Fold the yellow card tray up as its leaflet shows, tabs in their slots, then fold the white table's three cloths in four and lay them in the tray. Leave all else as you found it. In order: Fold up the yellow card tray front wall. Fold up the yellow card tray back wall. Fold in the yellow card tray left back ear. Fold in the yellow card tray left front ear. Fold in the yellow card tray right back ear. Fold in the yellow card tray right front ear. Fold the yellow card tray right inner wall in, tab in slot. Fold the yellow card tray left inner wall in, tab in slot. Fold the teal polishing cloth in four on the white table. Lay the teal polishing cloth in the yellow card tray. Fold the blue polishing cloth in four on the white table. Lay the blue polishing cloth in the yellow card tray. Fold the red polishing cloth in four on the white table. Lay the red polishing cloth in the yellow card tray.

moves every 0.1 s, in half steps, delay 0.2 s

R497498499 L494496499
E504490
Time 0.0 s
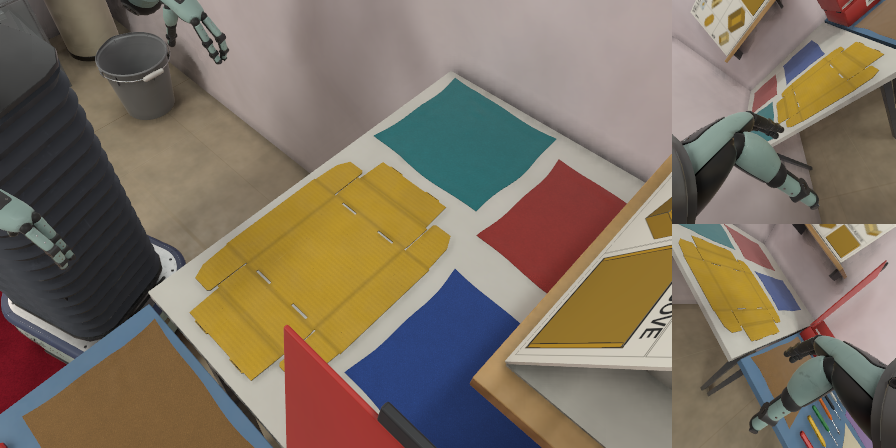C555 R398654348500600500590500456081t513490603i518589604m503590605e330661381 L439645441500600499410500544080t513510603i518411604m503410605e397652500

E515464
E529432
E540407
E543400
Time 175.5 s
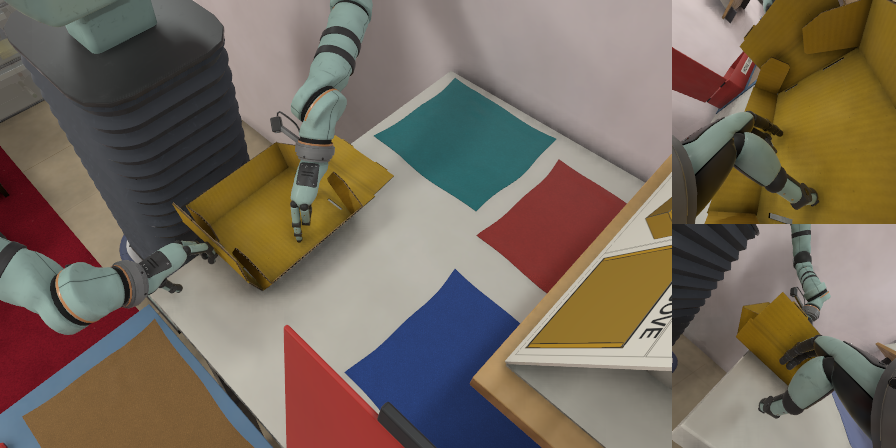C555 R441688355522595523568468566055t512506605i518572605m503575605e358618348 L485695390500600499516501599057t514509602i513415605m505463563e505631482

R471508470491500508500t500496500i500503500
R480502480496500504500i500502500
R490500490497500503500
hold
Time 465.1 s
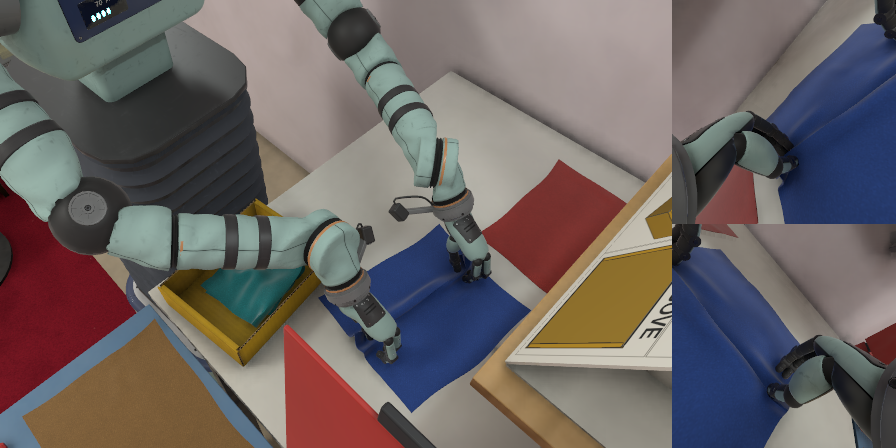C555 R515695331500600499567499426021t513523604i518557605m504557605e428627340 L551695362501600497431503573007t513469604i517448605m503449605e505642448

Rt499496501i500501501m500501501
Rt500506500i500497500m500499500
Rt501517496i500491497m500495498
Rt502526492i500485495m500492497
Rt502517494i500490497m500494498
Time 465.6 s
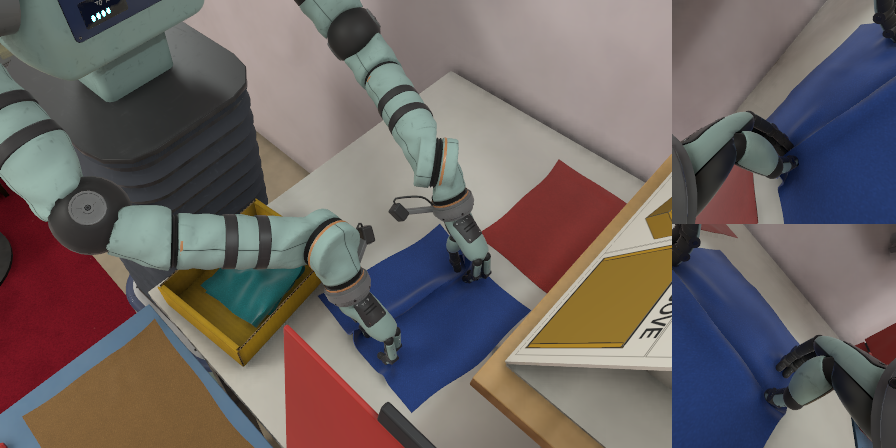C555 R515695331500600499567499426026t513519605i517558606m503558606e428627340 L551695362502600497431503573007t513469604i517448605m503449605e505642448

Rt500503499i500498500m500498500
Rt500497502i500501501
Rt500495502i500502501m500501501
Rt500495502i500503501m500501501
Rt500496502
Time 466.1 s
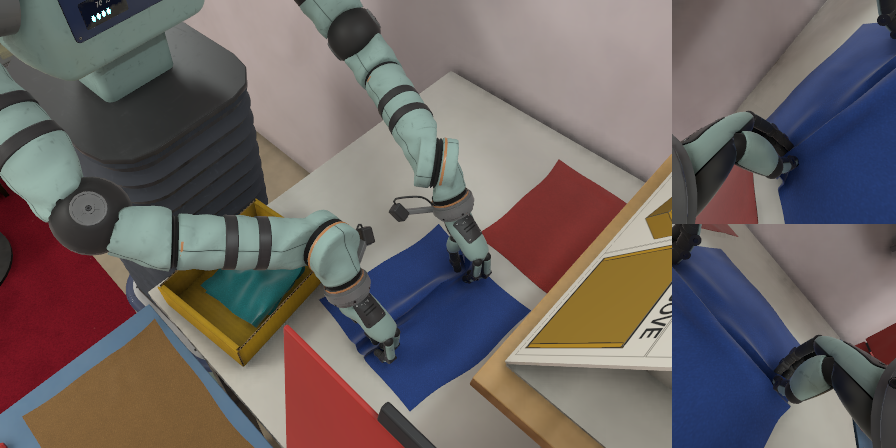C555 R515695330500600500567500426001t513536601i518549603m503552603e428627340 L551695362501600497431503573007t513469604i517448605m503449605e505642448

Rt500496501
Rt500497501i500502501
Rt500497501i500502501m500501501
Rt499494501i500504501m500503501
R496496498t499491501i500507501m500506501
Rt500490501i500507501m500507501
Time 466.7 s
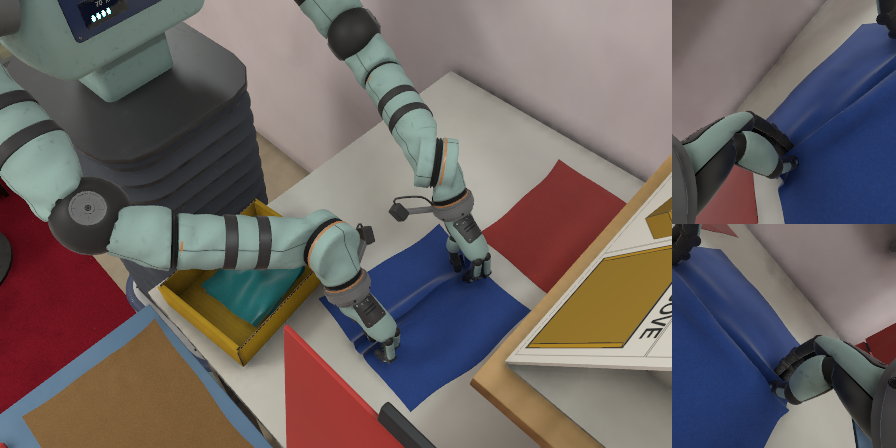C555 R515695331500600500567499426009t513530603i518551604m503552604e428627340 L551695362501600497431503573007t513469604i517448605m503449605e505642448

R497496500
Rt500494500i500505500m500505500
R496492501t500495500i500505500m500505500
R496486501m500503500
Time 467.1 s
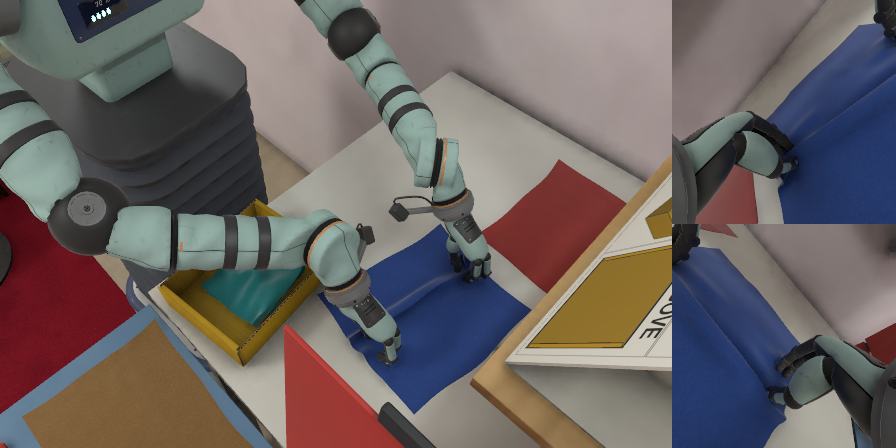C555 R515695330500600500567500426024t513521604i518558605m503559605e428627340 L551695362501600497431503573007t513469604i517448605m503449605e505642448

R497484500t500496500i500503500m500503500
R497482500
R496482501t500497500i500503500m500503500
R496482501
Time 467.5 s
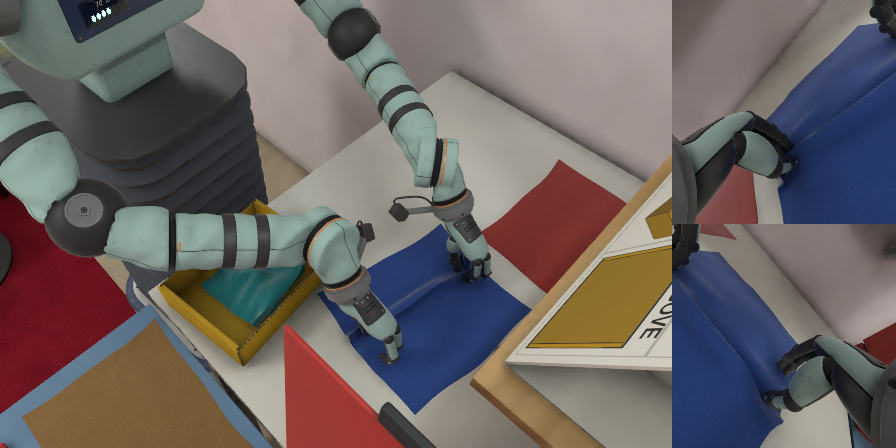C555 R515693330500600499567499426034t513516604i518563605m503563605e427626339 L551695362501600497431503573007t513469604i517448605m503449605e505642448

R497486500t500496500i500504500m500503500
R496490501500502500500t500497500
Rt500496500i500504500m500504500
R494494502500502500500
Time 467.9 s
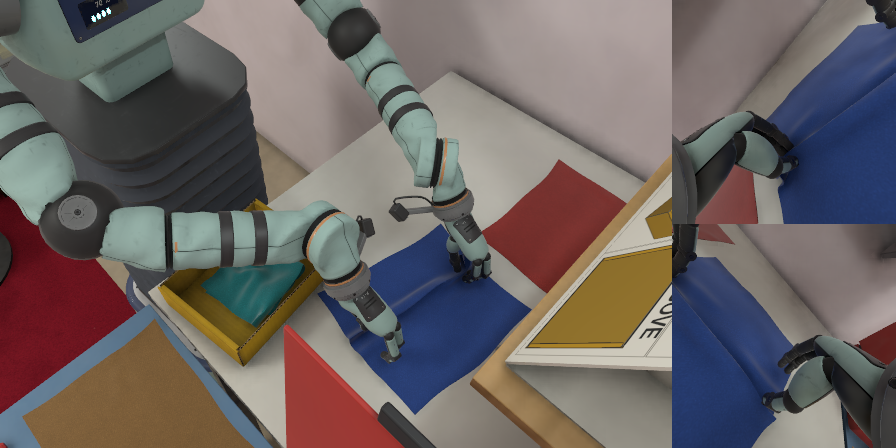C555 R515690330500600500567500426040t513513604i518566605m503566605e427626338 L551695362501600497431503573007t513469604i517448605m503449605e505642448

R494494502500502500500t500496500i500504500m500504500
R494494502500502500500
R494494502500502500500t500496500i500504500m500504500
R494494502500502500500
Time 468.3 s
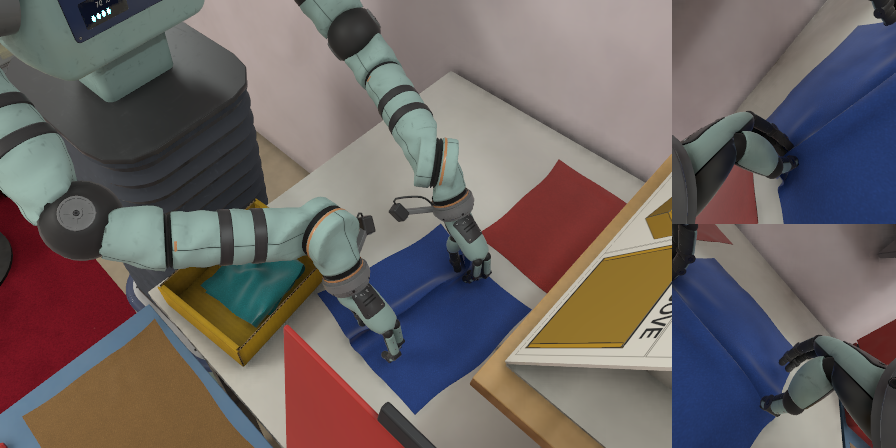C555 R515689331500600499566500425048t512509604i518570605m503570605e426626338 L551695362501600497431503573007t513469604i517448605m503449605e505642448

hold
hold
hold
R492500507499506498500t500503500i500499500m500499500
R489502512499508498500t501511500i500494500m500497500
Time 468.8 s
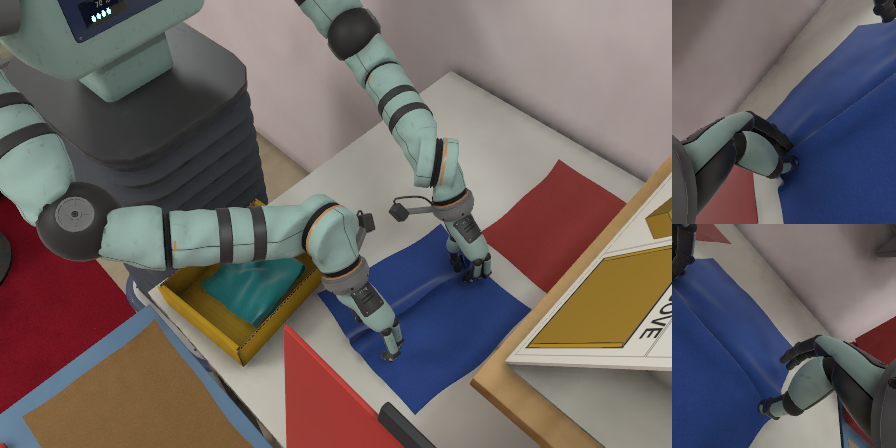C555 R514689331500600499565500424056t512506604i518574605m503574605e426626337 L551695362501600497431503573007t513469604i517448605m503449605e505642448

R488504513500508500500t500503500i500496500m500496500
R489504512500508500500t501513499i500492500m500495500
R491500508500506500500t500497500i500500499m500498500
R494498502i500501500
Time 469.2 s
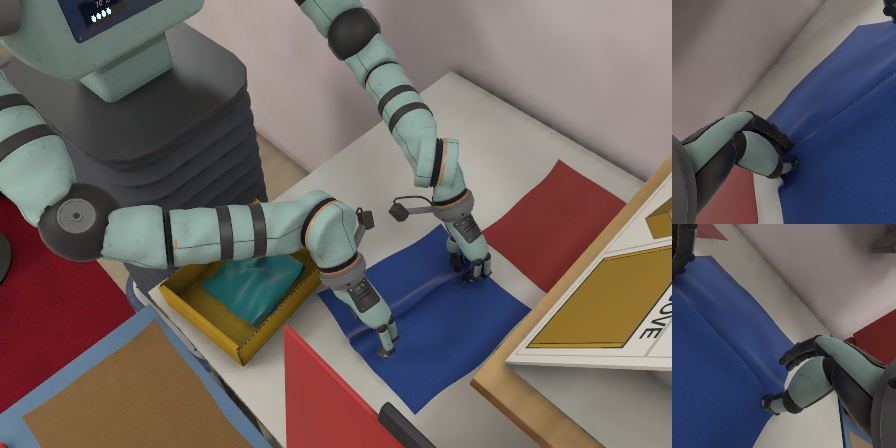C555 R513690333500600499561499421046t513512604i518570605m503571605e426627338 L551695362501600497431503573007t513469604i517448605m503449605e505642448

hold
hold
R497502500
R496508501499500498500
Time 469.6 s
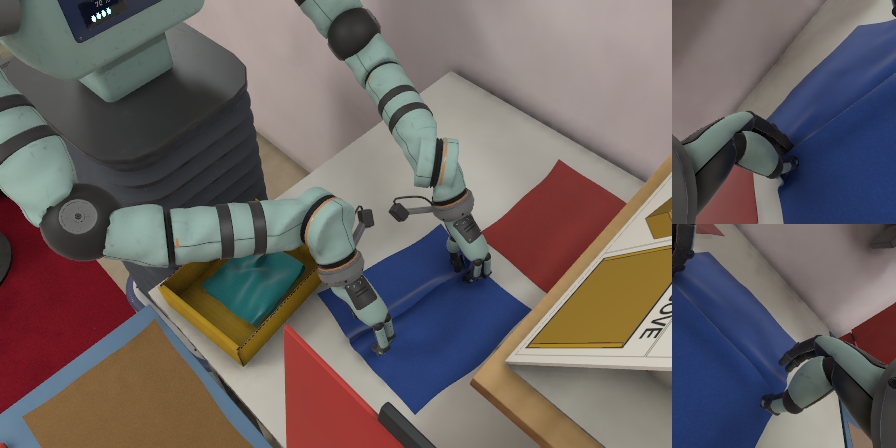C555 R512690334500600499559499419047t513510604i518569605m503569605e426628339 L551695362501600497431503573007t513469604i517448605m503449605e505642448

R496510501
R497508500e509496508
R497508500
R497508500499500498500
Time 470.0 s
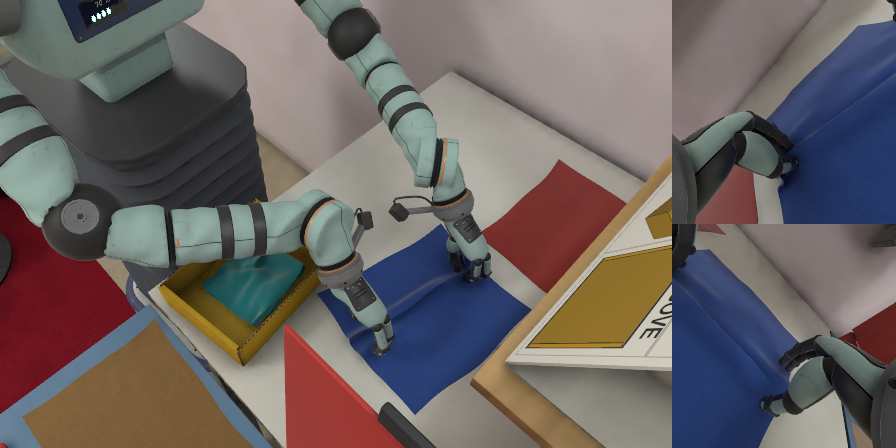C555 R512692334501600498559498419048t513509604i518570605m503569605e426629340 L551695362501600497431503573007t513469604i517448605m503449605e505642448

R496506501
R496504501
R497504500
R497504500
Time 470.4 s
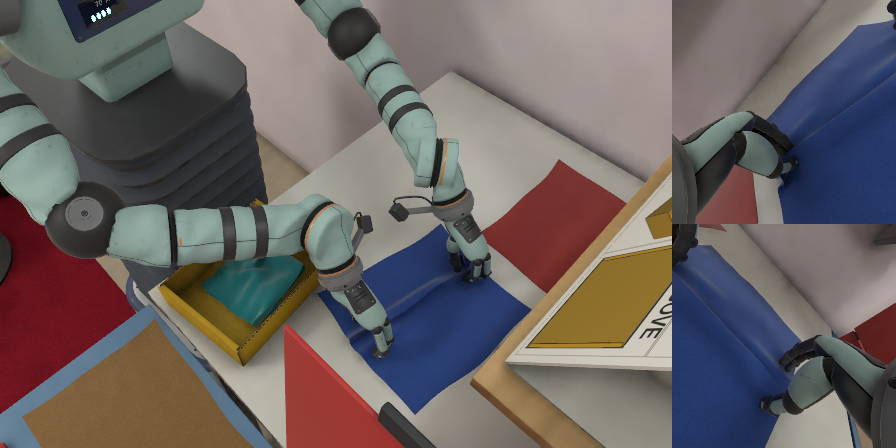C555 R512694334501600498559497419048t513509604i518570605m503569605e426629340 L551695362501600497431503573007t513469604i517448605m503449605e505641448

hold
hold
Rt500505500i500495500m500495500
hold
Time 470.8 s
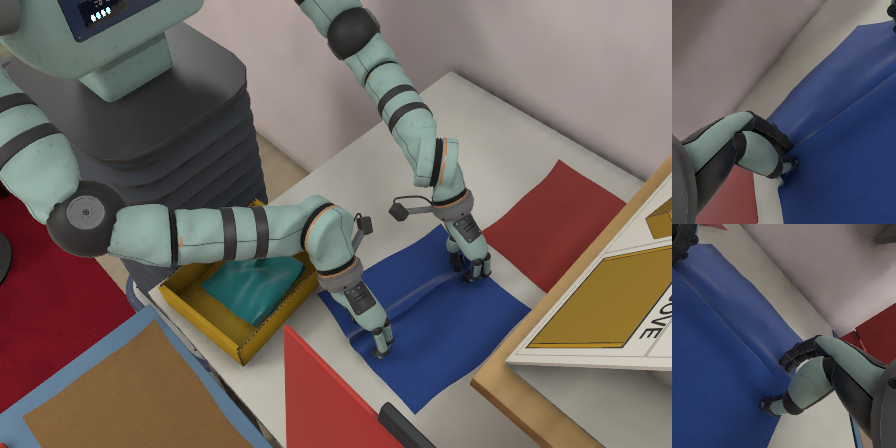C555 R512695334501600498559498419048t512509604i518570605m503569605e426629341 L551695362502600497431503573007t513469604i517448605m503449605e505641448

Ri500495500m500495500
Rt500505500i500495500m500495500
Ri500495500m500495500
Rt501505500i500494500m500495500
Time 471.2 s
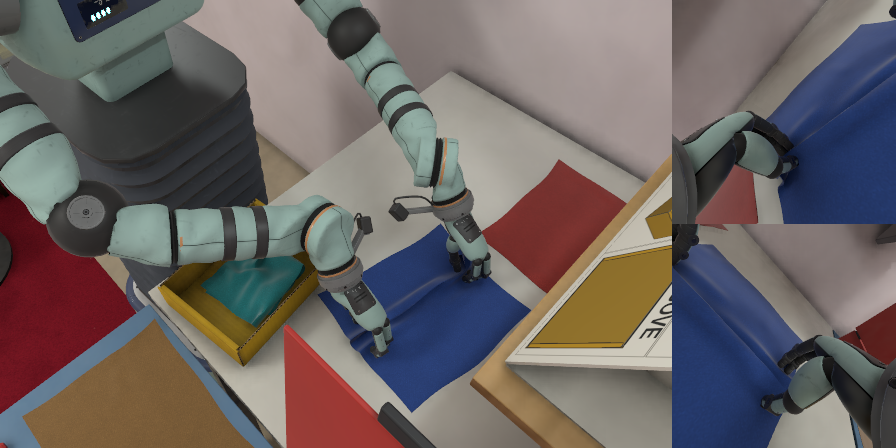C555 R512695334501600498559498419040t512511604i518564606m503564605e426629341 L551695362502600497431503573007t513469604i517448605m503449605e505641448

Ri500494500m500494500
Rt501505500i500494500m500494500
Rt500505500i500494500m500494500
Rt500505500i500494500m500494500
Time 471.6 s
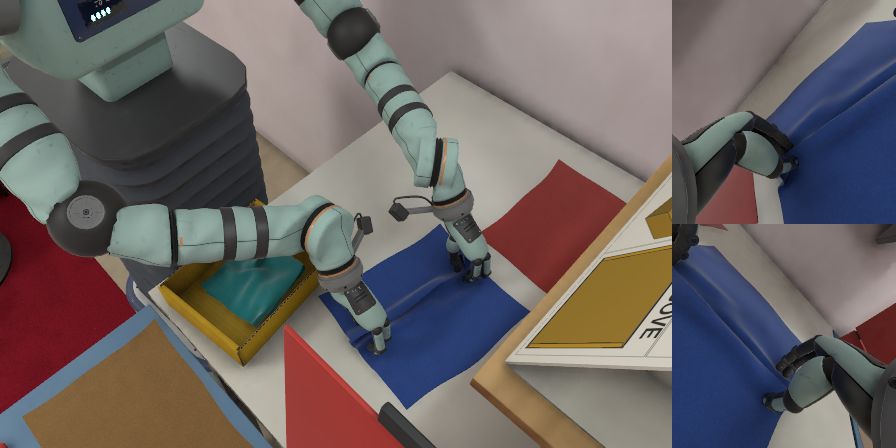C555 R512695334501600498559498419031t512514604i518557606m503557606e426629341 L551695362502600497431503573007t513469604i517448605m503449605e505641448

Rt500505500i500494500m500494500
Rt500505500i500494500m500494500
Rt500505500i500493500m500494500
Rt500506500i500493500m500494500
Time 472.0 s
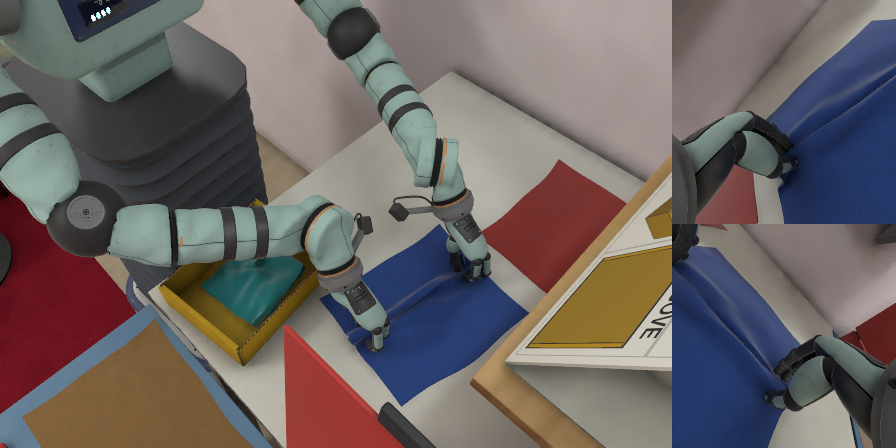C555 R512695334501600498559498419020t512518604i518550606m503550606e426629341 L551695362502600497431503573007t513469604i517448605m503449605e505641448

Rt501506500i500493499m500494500
Rt501506500i500493498m500494500
Rt500506500i500494498m500494500
Rt500506500
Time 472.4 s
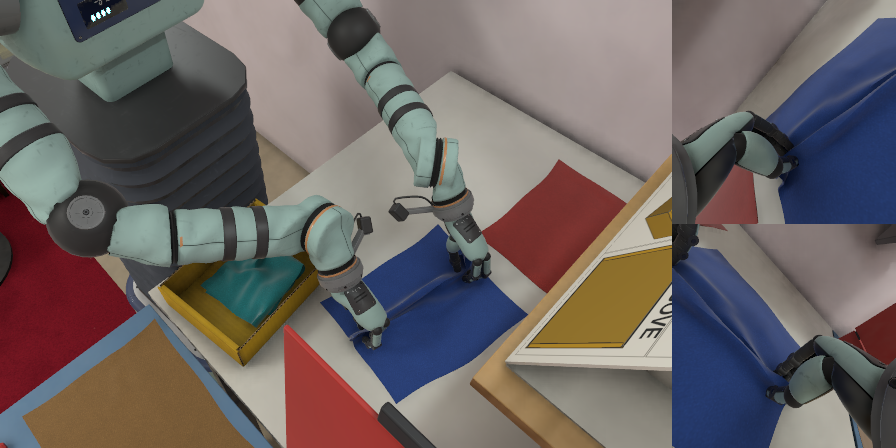C555 R512695334501600498559497419007t512523605i518543606m503543606e426629341 L551695362502600497432503573007t513469604i517448605m503449605e505641448

hold
Rt501508498i499498499m501497498
Rt501510497i499496498
hold
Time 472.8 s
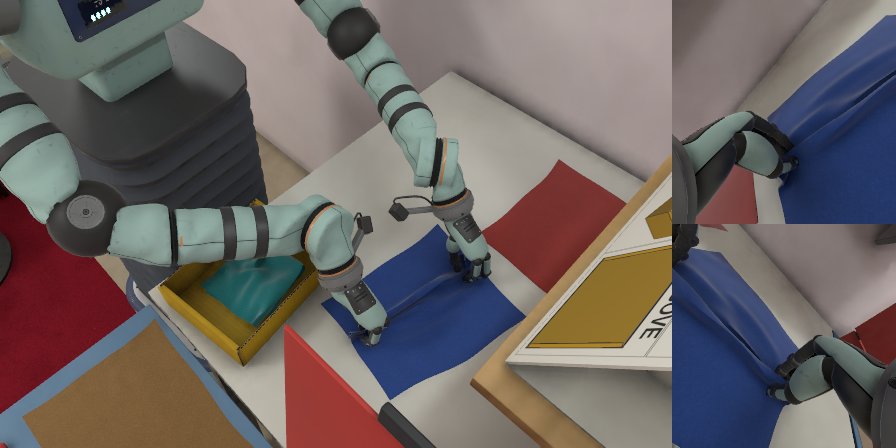C555 R512695334501600498559497419002t512525605i518540605m503539606e426629341 L551695362502600497431503573007t513469604i517448605m503449605e505641448

Rt501508498
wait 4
Rt501509498m500496499
Rt501513496i499493497m500495497 Lt500503500
Rt502516495i499492497m500494497 Lt500502501i500501501m500501501
L497498500t500501500i501500500m500499500
Lt501495499i500503499m500501500
Rt501516495i498492496 Lt501489496i500507497m500503498
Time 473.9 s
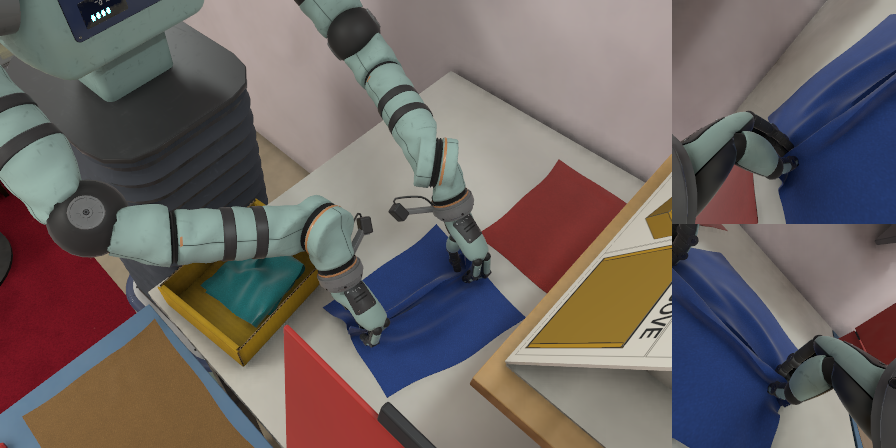C555 R512695334501600498559497419000t513527605i518539604m503538605e426629341 L551695362502600497432503573007t513469604i517449605m503449605e505641448

Lt501488496i499507497m500504498
R494500500 Lm500503499
L497494500
R497496500 L497492500i500505499
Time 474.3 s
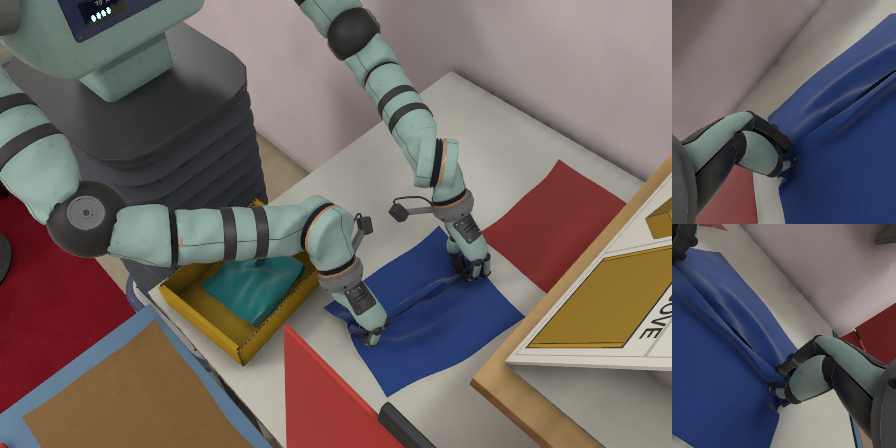C555 R512695334501600498559497419000t513528605i519539604m503538605e426629341 L551695362501600497431503573001t513464602i517452604m503451604e505641448

R497492500 L497488503
R497490500 L497486503
R496488501t501515495 L496486501m500503499
R496486501 L497486500
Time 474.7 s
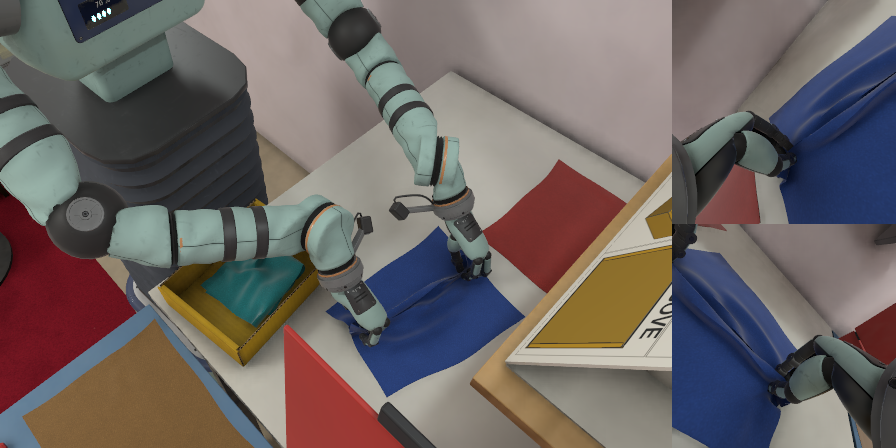C555 R512694334501600498559497419000t513528605i519539605m503538605e426629340 L552694362501600498432503573001t513464603i517452604m503451604e505642448

R494486500 L497486500
R497480500 L496480501i500506498
R499474498 L495474504
R500470497 L495470504
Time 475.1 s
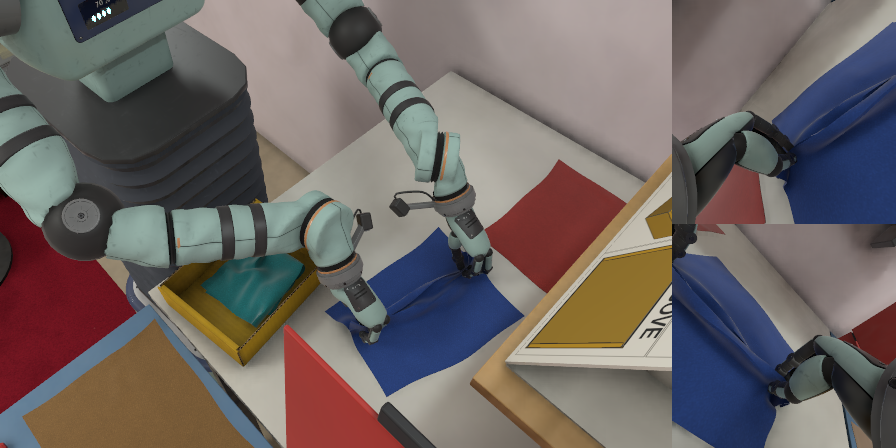C555 R512692334501600498559497419000t513528604i519539605m503538605e425629339 L551692362501600497432503573000t513464603i518452604m503452604e506641448

R500470497 L494470502
R500470497 L494470502
R499470496 L494470502
R499470496e509482495 L494470502
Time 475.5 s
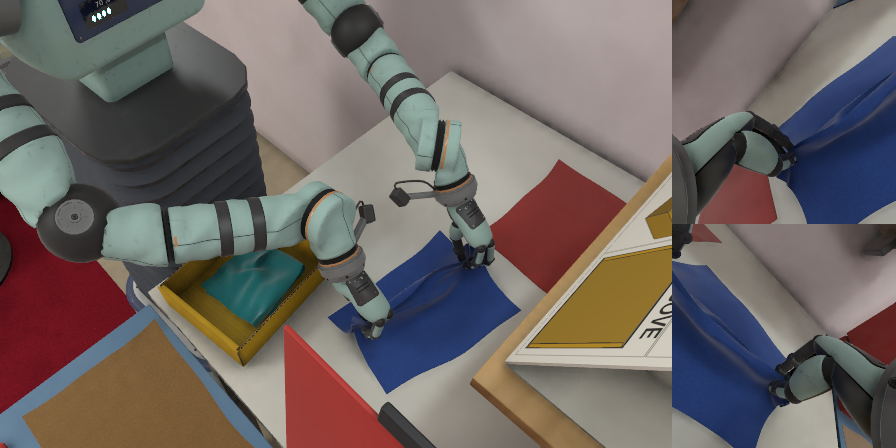C555 R513686333501600498559497419000t513528604i519539605m503538605e425627338 L551686362502600497431503573000t513465603i518452604m503451604e507641450

R500472497 L496470501
R499480498 L496480501
hold
hold
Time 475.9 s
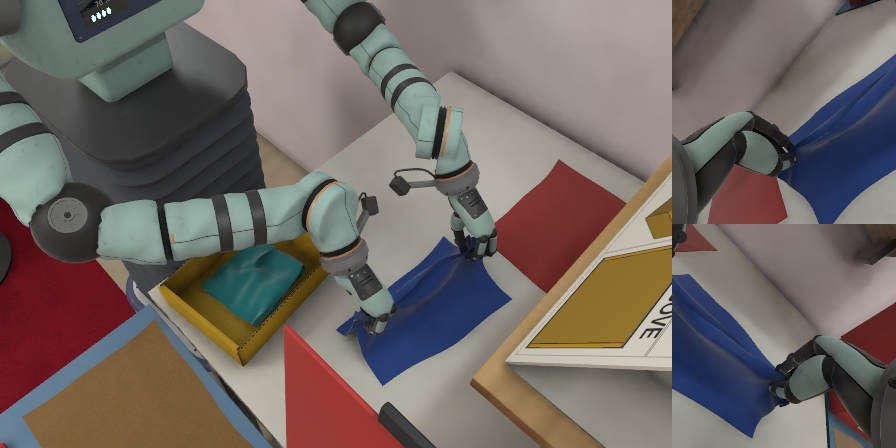C555 R514680333501600498559497419000t513528604i519539605m503538605e426624336 L551680363502600497431503573000t513465603i518452604m503451604e507641451

L497496500
hold
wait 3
R500482500500498500500 L497480503
R503468500501496502500 L497466505503500500500e514486501
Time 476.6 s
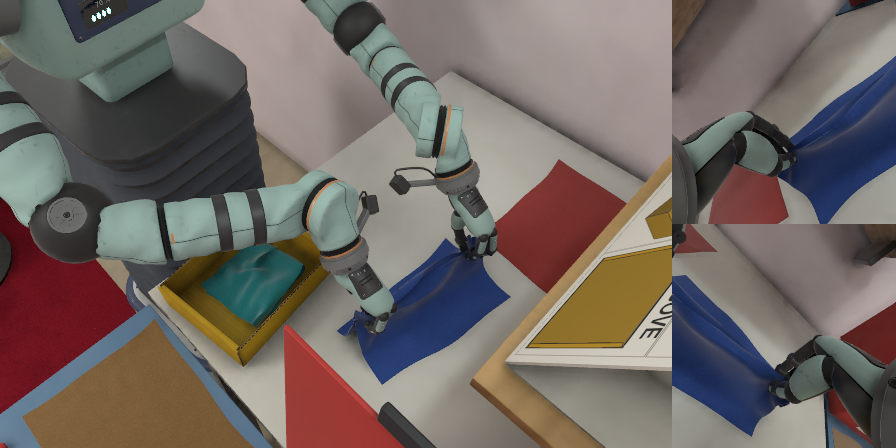C555 R514680333501600498559497419000t513528604i519539605m503538605e426624336 L551680363501600497431503573000t513464603i518452604m503451604e507641451

R504462499503494500500 L498460507
R504462499503494500500 L500460506501500502500
R504462499501494502500 L500460506
R503464497501494502500 L498460507501500502500
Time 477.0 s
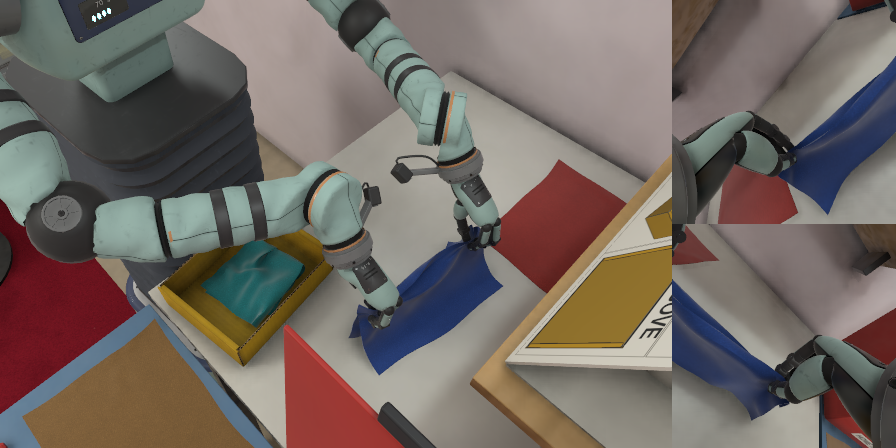C555 R515674332501600499562499421000t513528604i519539605m503538605e426621334 L551674364501600499431502573000t513464603i518452604m503451604e509639451

R503464497501494502500 L497460505
R504464502501494502500 L498462507501500502500
R509472516504494502500 L504470520505500503500
R514478531505494503500 L512478535507498505500
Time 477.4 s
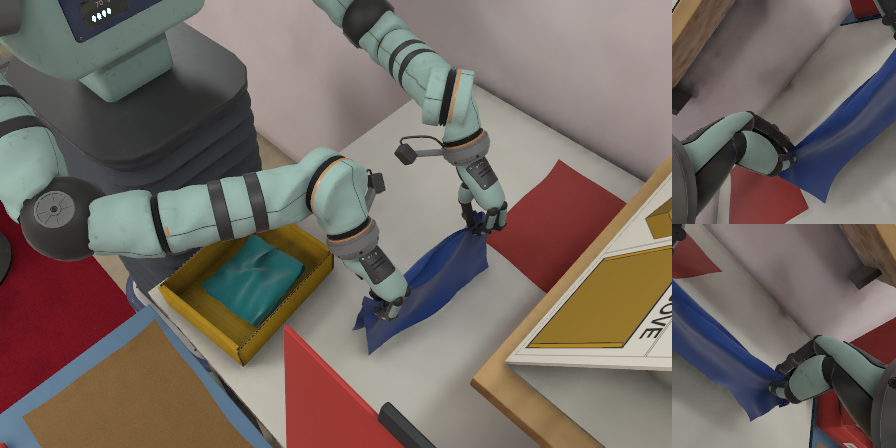C555 R517667332500600500565500424000t513528604i519539605m503538605e427618333 L551666365500600499431501573000t513464603i518452604m503451604e511637452

R517480538505494506500 L514482543507496508500
R519482539507494508500 L514482543507496508500
R517482538508494506500 L513482542508498506500
R513484536507494505500 L512482540508498506500
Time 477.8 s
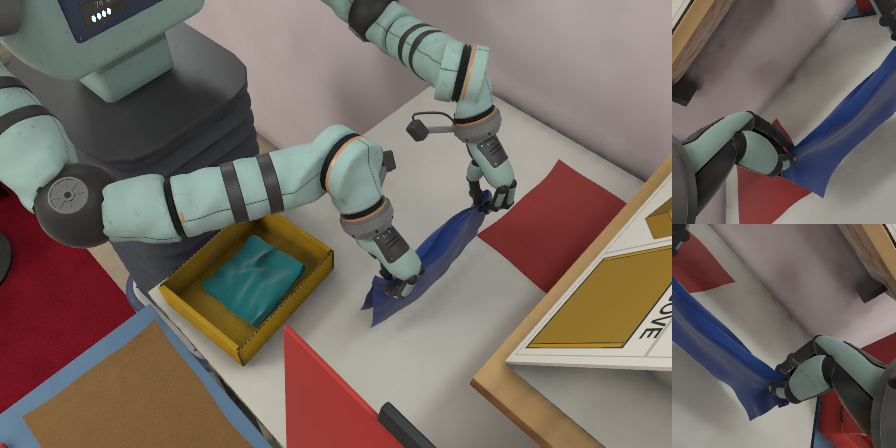C555 R521663339496600504569506428000t513528604i519539605m503538605e431615335 L554661373496600504430494571000t513464603i518452604m503451604e513636455

R505488539507496505500e524486521 L502488541508498506500
R493494541508498506500 L490494543507498508500
R487496543507498508500 L486496544507496508500
R487496543507498508500 L487496543508498506500
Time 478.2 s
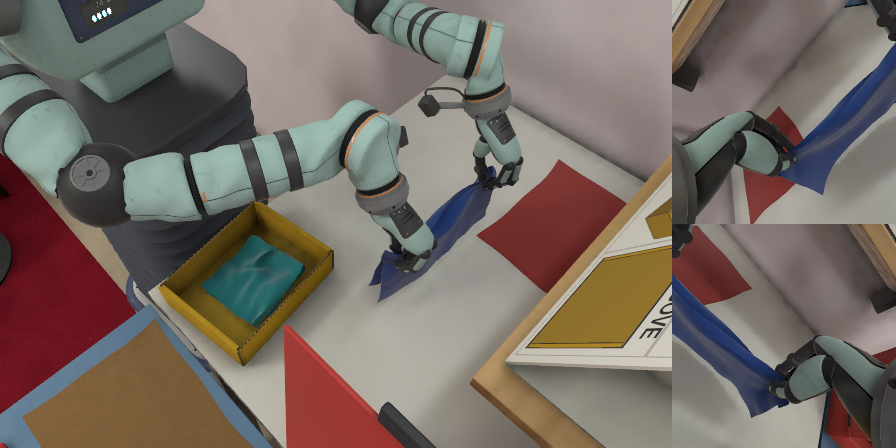C555 R523660348491599509571513431000t513528604i519539605m503538605e436613340 L556659382491599509430487570000t513464603i518452604m503451604e516635459

R489496542507498508500 L487498543509498508500
R489496542507498508500 L487496543508498509500
R486496542508498506500 L487496543508498509500
R486498542508498506500 L487496543507498508500
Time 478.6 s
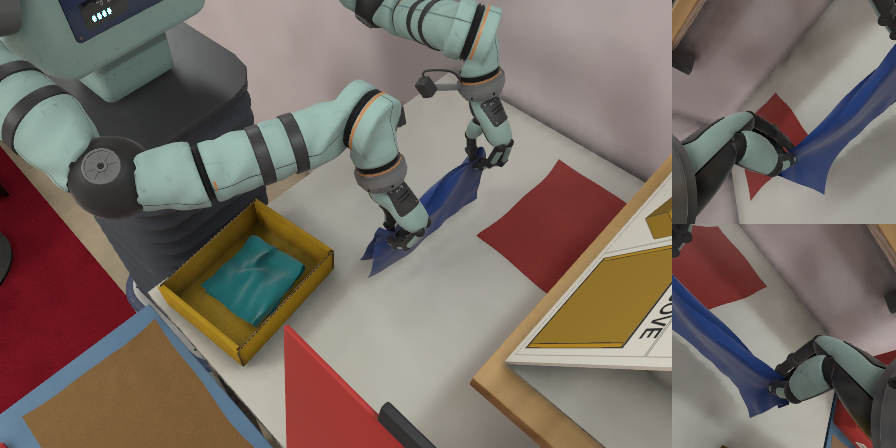C555 R521660357485598514571520432000t513528604i519539605m503538605e438613343 L553659392485598514429480568000t513464603i518452604m503451604e516636465

R479502537507498508500 L478500538508498506500
R470504532507498508500 L469500535508498506500
R465506530507498508500 L467502532508500509500
R465506530508500509500 L467502529508500509500
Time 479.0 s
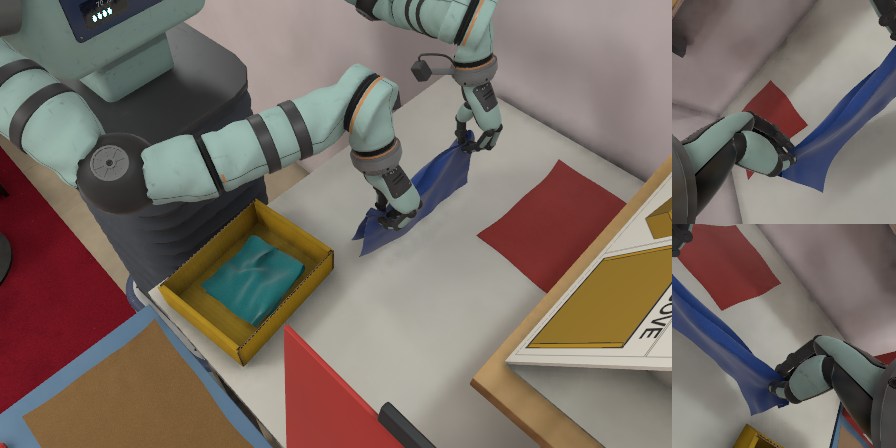C555 R518661366480596518571527435000t513528604i519539605m503538605e439614345 L550659402480596519429472565000t513464603i518452604m503451604e516637472

R467506529508500509500 L465502530507498508500
R467506529507500508500 L467500532507498508500
R467506532507500508500 L467500532508500509500
R467506532508498506500 L465502530508500509500
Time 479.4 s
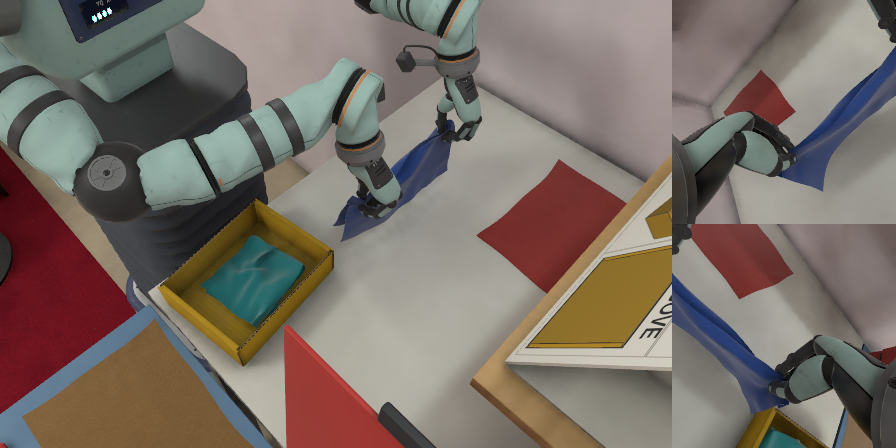C555 R511663373474594523569535437000t513528604i519539605m503538605e438617344 L543661409474594523431465563000t513464603i518452604m503451604e515637478

R465506530508498506500 L467502532507500508500e496500522
R467508529508500509500 L468502531507500508500e496500522
R467508529508500509500 L467502529508498509500e499494523
R470506529507500508500 L468502528507498508500
